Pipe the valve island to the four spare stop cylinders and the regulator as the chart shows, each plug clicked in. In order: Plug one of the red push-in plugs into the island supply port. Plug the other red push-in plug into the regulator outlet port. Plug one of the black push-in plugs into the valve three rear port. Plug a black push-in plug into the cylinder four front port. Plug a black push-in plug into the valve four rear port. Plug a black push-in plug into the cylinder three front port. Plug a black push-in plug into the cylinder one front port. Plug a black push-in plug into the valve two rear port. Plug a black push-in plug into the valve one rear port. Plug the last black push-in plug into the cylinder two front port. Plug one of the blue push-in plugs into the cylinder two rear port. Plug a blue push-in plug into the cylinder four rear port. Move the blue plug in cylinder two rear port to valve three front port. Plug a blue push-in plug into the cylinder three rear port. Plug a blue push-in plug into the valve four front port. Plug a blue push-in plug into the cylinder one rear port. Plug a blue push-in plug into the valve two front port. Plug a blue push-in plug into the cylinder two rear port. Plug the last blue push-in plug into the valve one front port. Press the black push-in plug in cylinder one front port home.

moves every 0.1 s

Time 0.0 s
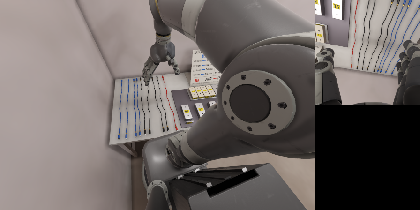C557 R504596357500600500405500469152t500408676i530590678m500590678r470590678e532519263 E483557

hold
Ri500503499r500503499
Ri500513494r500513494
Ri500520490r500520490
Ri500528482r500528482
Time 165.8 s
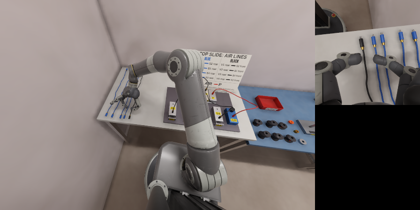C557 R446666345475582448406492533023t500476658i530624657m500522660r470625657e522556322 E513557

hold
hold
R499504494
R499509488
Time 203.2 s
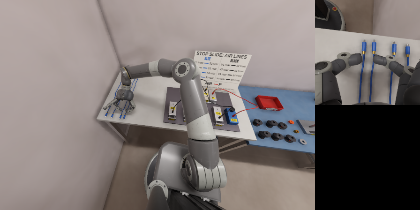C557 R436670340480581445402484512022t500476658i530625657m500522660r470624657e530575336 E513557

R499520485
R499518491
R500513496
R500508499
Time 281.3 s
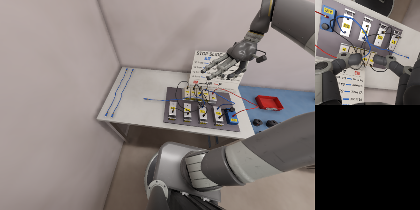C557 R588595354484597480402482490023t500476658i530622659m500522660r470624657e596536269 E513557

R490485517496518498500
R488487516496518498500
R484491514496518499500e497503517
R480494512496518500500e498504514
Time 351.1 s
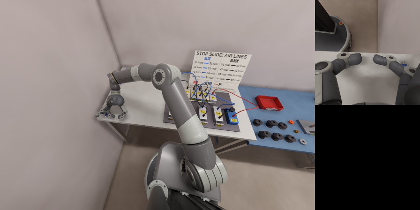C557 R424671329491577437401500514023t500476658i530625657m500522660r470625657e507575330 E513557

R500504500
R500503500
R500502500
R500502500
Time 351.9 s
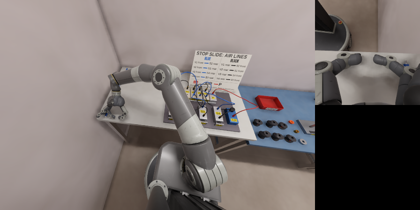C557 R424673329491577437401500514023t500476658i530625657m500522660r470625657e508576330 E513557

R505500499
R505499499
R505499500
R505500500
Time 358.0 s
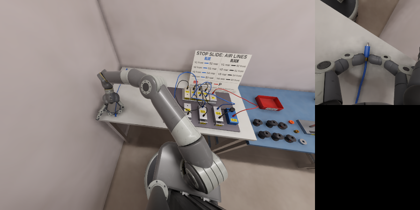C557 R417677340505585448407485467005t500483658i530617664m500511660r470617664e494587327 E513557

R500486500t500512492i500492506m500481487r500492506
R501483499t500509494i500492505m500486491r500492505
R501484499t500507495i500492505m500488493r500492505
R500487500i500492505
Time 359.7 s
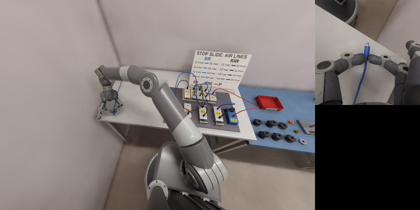C557 R418668339504585448407484467005t500483658i530595676m500511660r470595676e496581326 E513557

R516483482500504502500t500508494m500487492
R522483473500506502500t500508495i500499500m500488493
R528484466499508502500t500509494m500486491e545459496
R531486463499509503500t500511493m500483489e547460492
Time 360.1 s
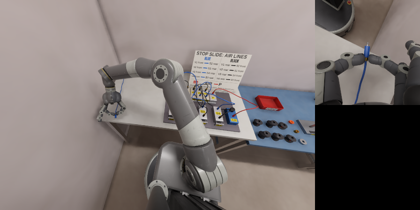C557 R426662328497585448405482476005t500483658i530594677m500511660r470595676e511565325 E513557

R533487462499509503500t500514491m500479486e546459485
R534486460498510503500t500515490m500477484e543460480
R537485465498509503500t500517489m500475482
R542483472498508503500
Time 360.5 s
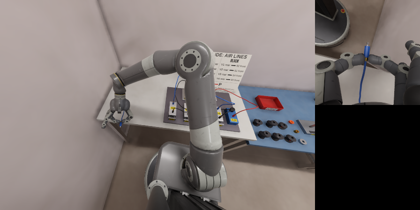C557 R441656312485584449403477490005t500483658i530594677m500511660r470595676e530547316 E513557

R546481481497507503500t500519488m500473481
R548479489497505502500
R549477498497504502500
R548477504497503502500
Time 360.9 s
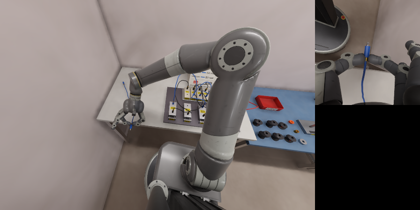C557 R461647306477582448404473499005t500483658i530594677m500512660r470595676e548534301 E513557

R548477509496502501500
R547477513496501500500
R546477517497500500500
R545476519497499501500
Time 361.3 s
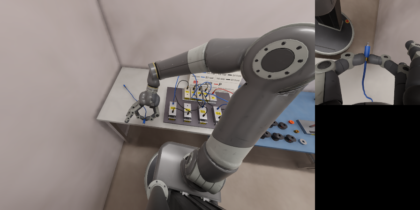C557 R482637312474580446404471503005t500483658i530594677m500512660r470595676e557528288 E513557

R544476521496499501500
R543477523496499500500
R543478524496499500500
R543478525497498500500
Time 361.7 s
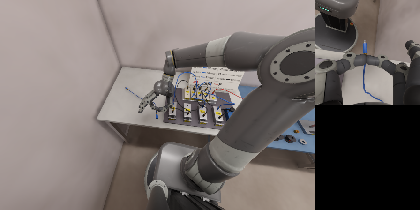C557 R501627321472577443405469504000t500488655i530594677m500505656r470595676e564528285 E513557

R543478526497498500500t500514492m500478486
R542478527497498499500
R529485519498498499500
R512494508t500515492
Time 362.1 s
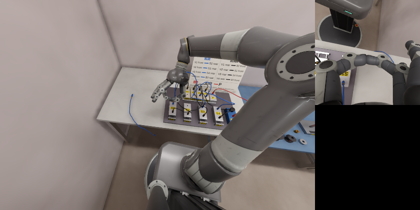C557 R517618331473576440405469503000t500488656i530594677m500504657r470595676e570530287 E513557

Rt500515491m500477484
Rm500478484
Rt500511493i500493503m500482488r500492503
R500500500t500507495i500491503m500487492r500491503
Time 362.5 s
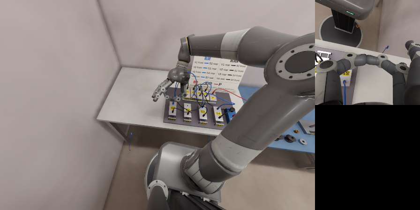C557 R517618331474576440405469503000t500488656i530593677m500505657r470593677e571531288 E513557

Rt500503497i500491503m500493496r500491503
Rt500500499i500491503m500499499r500491503
Rt500497501i500498501m500504502r500498501
Ri500511496r500511496
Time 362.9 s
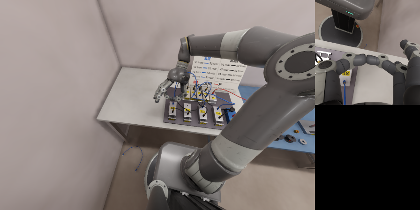C557 R517618331474576440405470503000t500486656i530583681m500506658r470583680e571531288 E513557

Rt500498500i500519492m500503501r500519493
Rt500503498i500521490m500495497r500521491
Rt500510494i500514493m500484490r500514493
Rt500517490i500504498m500476482r500504498
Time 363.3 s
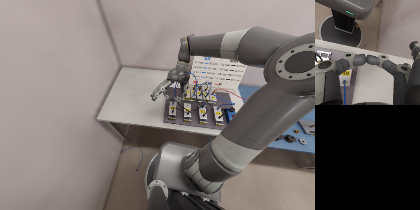C557 R517618331474576440405470503000t500486656i530604672m500505657r470604672e571531288 E513557

Rt500513492i500492504m500481486r500494503
Rt500508495i500492504m500487491r500492505 B499500503
Rt500504497i500491504m500492495r500491504 B496500511
Rt500500499i500491504m500498499r500491504 B491500524
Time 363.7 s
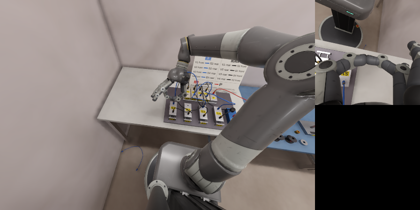C557 R517618331474575440405469503000t500487655i530597675m500505657r470598675e570531287 E513557

Rt500496501i500491504m500504502r500491504 B487500536
Rt500496501i500497501m500505502r500497501 B483499547
R499500499t500497501i500508497r500507497 B480499557
Rt500502499i500515493m500497498r500514493 B477499564
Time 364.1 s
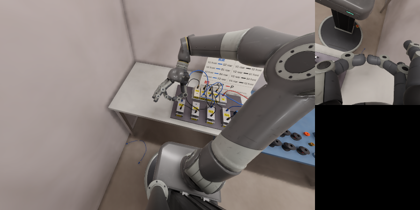C557 R517618331474575440405469503002t500484656i530592677m500509658r470592677e571531287 E513557

Rt500499502i500533480m500502502r500532479 B474498569
Rt500502502m500501502 B473498574
Rm500501503r500519486 B473498575
Rt500503501m500499501 B473498574
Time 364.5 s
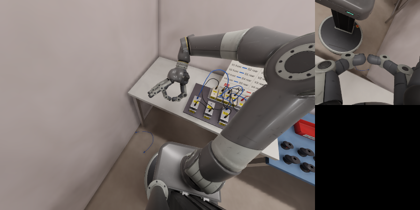C557 R517618331474576440405470503002t500485658i530623659m500509660r470622659e571531288 E513557

R500500500t500504500 B473498571
Rt500504500 B475498567
Rt500504500m500499500 B478499560
R501500501t500505496i500497502m500489493r500497503 B481499552
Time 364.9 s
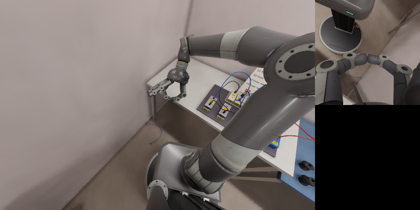C557 R517618331474576440405470502000t500488658i530625657m500509661r470625657e571531288 E513557

Rt500508494i500493506m500485490r500493506 B485499543
Rt500504497i500493506m500490495r500493506 B489499532
R501500501t500499500i500492506m500498499r500492506 B493500519
Ri500492506m500499499r500492506
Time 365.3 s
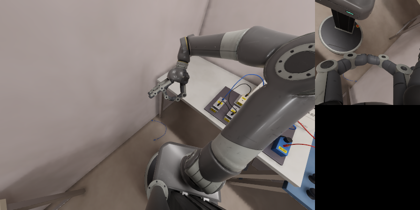C557 R517618331475576440405470502000t500488657i530617663m500507660r470618663e571531288 E513557

R502500500t500499500i500492506m500499499r500492506
Ri500493505r500493505
Ri500496502r500496502
Ri500500499r500499500
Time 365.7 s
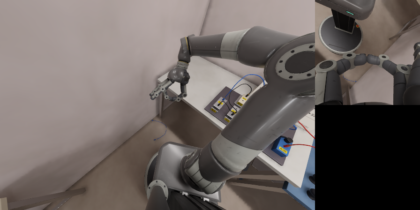C557 R517618331474576440405470503000t500487657i530608669m500508660r470609669e571531288 E513557

Ri500501499
hold
Ri500501500
Rm500498499
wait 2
R499500500r500501500
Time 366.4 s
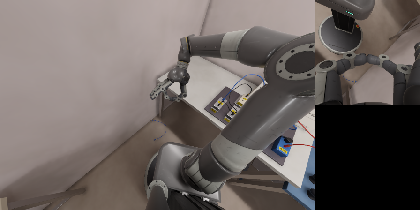C557 R517618331474576440405470503000t500487657i530610668m500508660r470610668e571531288 E513557

R497502500499500502500
R494504500498501503500
R491505501498502505500e500503507
R487506501497503506500e498504508
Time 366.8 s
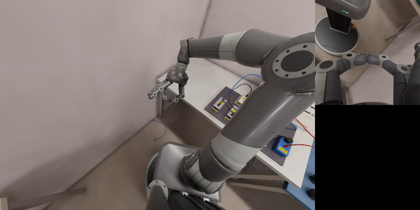C557 R514620331469572438407464505000t500487657i530610668m500507660r470611668e571532290 E513557

R484508501496503507500t500501499e500506512
R482511503496504509500e501508515
R479512504495505510500m500497499e501509517
R476513503494506510500t500501500e499511518
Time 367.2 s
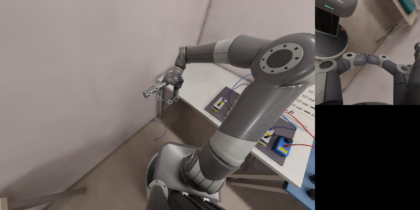C557 R505625332456562435413453514000t500487657i530610668m500507660r470611668e571536296 E513557

R473515504493507510500e498512520
R472517505493508510500e497514522
R470519507492510510500e495515523
R469522508492511509500e492516524
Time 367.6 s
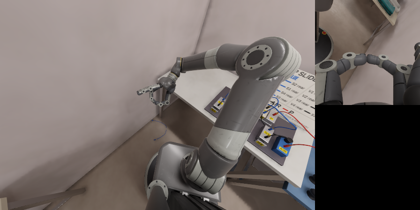C557 R492632335440546434423444531000t500487657i530610668m500507660r470611668e570542307 E513557

R469526509491512508500e490517525
R469530509491514506500e487519525
R469534510491515504500e485520524
R470539511491515502500m500498499e482521524
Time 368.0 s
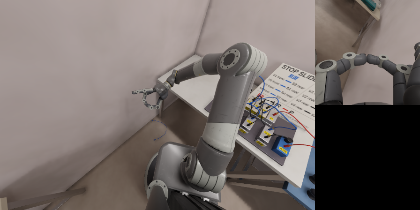C557 R477645339425532441435445553000t500487657i530610668m500507660r470611668e564551319 E513557

R473544511491516500500e479522524
R476549510491517498500e477521522
R480553509492517495500e475522521
R484558508493516492500e473523519
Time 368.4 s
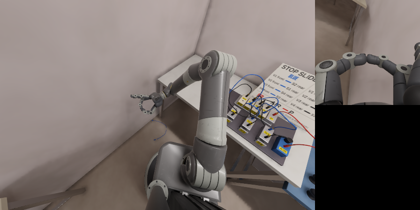C557 R467668344415528456448457574000t500487657i530610668m500507660r470611668e554562330 E513557

R489562506493516490500e471523516
R495564503494516488500e469523514
R501565502495515486500e468521511
R506564500496513485500e468521509
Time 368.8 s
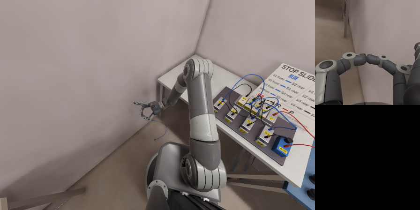C557 R465696346413539471459473587000t500487657i530610668m500507660r470611668e541574337 E513557

R511563499497512484500e468521507
R516561498498511483500e469519505
R521557497499510483500e470518503
R524552498500509483500e471517501
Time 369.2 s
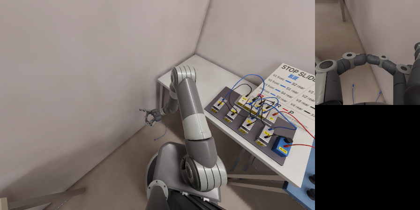C557 R473723345421558481467486593000t500487657i530610668m500507660r470611668e528584339 E513557

R525546498501508484500e473515499
R526540498501507485500e474514498
R526534498501506486500e478513498
R524529499501504487500e479510497
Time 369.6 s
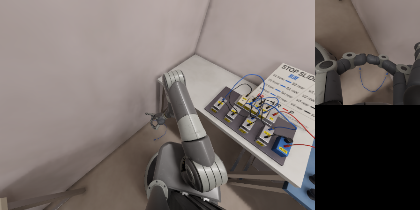C557 R484740344433573489474491596000t500487657i530610668m500507660r470611668e518591339 E513557

R522524499502503489500e482510497
R518518500502503491500e485507497
R515513500501503493500e487505497
R510508500501502495500
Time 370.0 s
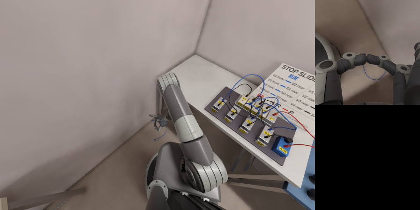C557 R492747345441581492477492597000t500487657i530610668m500507660r470611668e512595338 E513557

R505504500
hold
hold
R500500500
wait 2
R500502500
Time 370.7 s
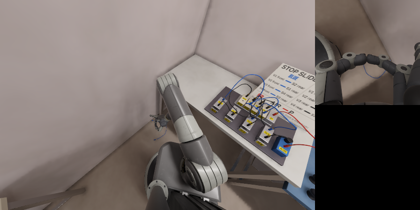C557 R493748345442581493477492597000t500487657i530610668m500507660r470611668e511596338 E513557

R500505500e499505499
R500508500
R500511499e499511500
R500514500e500514500
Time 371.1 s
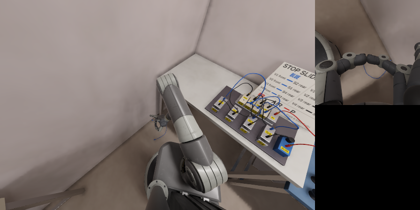C557 R493749345442581493477492597000t500487657i530610668m500507660r470611668e511596338 E513557

R500518500e500518500
R500520500e500519500
R500523500e500522500
R500526500e500525501
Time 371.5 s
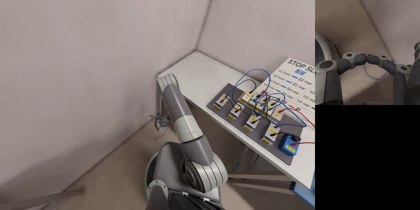C557 R493749345443582493477492597000t500487657i530610668m500507660r470611668e511597338 E513557

R500522500e500522500
R500521500e500521500
R500521500e500520500
R500520500e500520500
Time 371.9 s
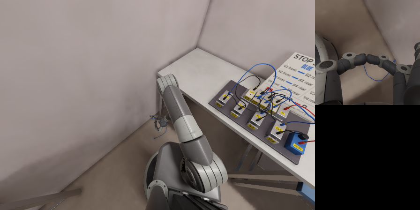C557 R493750345442581493477492597000t500487657i530610668m500507660r470611668e511598339 E513557

R500519500e500519500
R500519500e500518500
R500518500e500518500
R501518500e500517500
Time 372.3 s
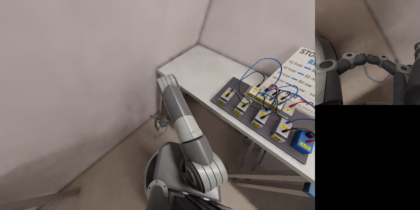C557 R493750345442581493477492597000t500487657i530610668m500507660r470611668e511598339 E513557

R501518500e500518500
R500519500e500518500
R500519500e500518500
R500519500e500518500
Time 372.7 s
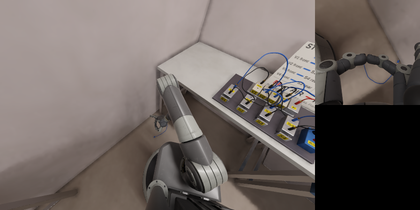C557 R493750345442582493477492597000t500487657i530610668m500507660r470611668e511598339 E513557

R500517500e499516499
R500519500e499518499
R500522500e500521500
R500522500e500521500
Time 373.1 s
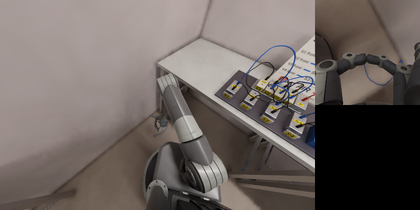C557 R493750345443582493477492597000t500487657i530610668m500507660r470611668e511598339 E513557

R500521500e500521500
R500520499e500520500
R500520500e500519500
R500519500e500519500
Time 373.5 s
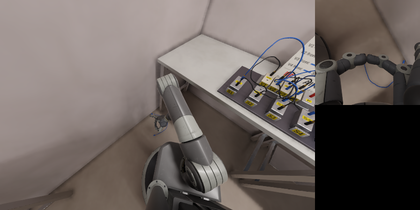C557 R493750345442581493477492597000t500487657i530610668m500507660r470611668e511598339 E513557

R500519500e499519500
R500517500e499517500
R500516500e500515500
R500516500e500516500
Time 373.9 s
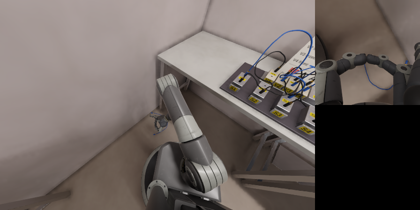C557 R493750345442581493477492597000t500487657i530610668m500507660r470611668e511598339 E513557

R500516500e500516499
R500518500e500518499
R501522500e500521500
R500522500e500522500
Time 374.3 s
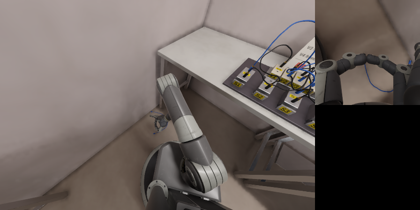C557 R493750345443582493477492597000t500487657i530610668m500507660r470611668e511597339 E513557

R500522500e500521500
R500521500e500521500
R500520500e500519500
R500519500e500519500
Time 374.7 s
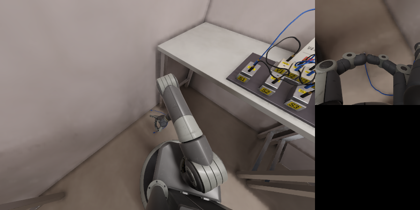C557 R493750345442581493477492597000t500487657i530610668m500507660r470611668e511598339 E513557

R500519500e500519500
R500519500e500519500
R500519500e500518500
R500518500e500518500
